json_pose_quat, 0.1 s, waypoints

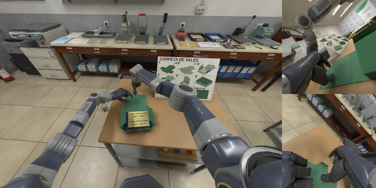R 714 -52 34, -15 0 -99, 99 -4 -15, 43, tips 15 6 125, 15 84 126, 6 43 74, -10 41 65, -21 39 59. L 638 -4 28, 19 -64 -74, -21 71 -67, 12, tips 15 -28 124, 16 -66 125, 6 -44 74, -10 -40 66, -21 -39 60. Base. Camera 114 -12 584, 70 -10 -70, -14 -99 0
{"right": {"position": [0.714, -0.052, 0.034], "rotation": [0.054, -0.718, -0.692, 0.054], "gripper": 0.043, "thumb": [0.015, 0.006, 0.125], "index": [0.015, 0.084, 0.126], "middle": [0.006, 0.043, 0.074], "ring": [-0.010, 0.041, 0.065], "little": [-0.021, 0.039, 0.059]}, "left": {"position": [0.638, -0.004, 0.028], "rotation": [0.051, -0.131, 0.924, -0.356], "gripper": 0.012, "thumb": [0.015, -0.028, 0.124], "index": [0.016, -0.066, 0.125], "middle": [0.006, -0.044, 0.074], "ring": [-0.010, -0.040, 0.066], "little": [-0.021, -0.039, 0.060]}, "base": [0.000, 0.000, 0.000]}

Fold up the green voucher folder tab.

{"right": {"position": [0.714, -0.052, 0.030], "rotation": [0.052, -0.715, -0.695, 0.048], "gripper": 0.028, "thumb": [0.015, 0.016, 0.125], "index": [0.015, 0.073, 0.126], "middle": [0.006, 0.043, 0.072], "little": [-0.022, 0.040, 0.059]}, "left": {"position": [0.637, -0.004, 0.021], "rotation": [0.050, -0.129, 0.924, -0.356], "gripper": 0.031, "thumb": [0.013, -0.009, 0.125], "index": [0.015, -0.066, 0.125], "little": [-0.021, -0.039, 0.059]}}
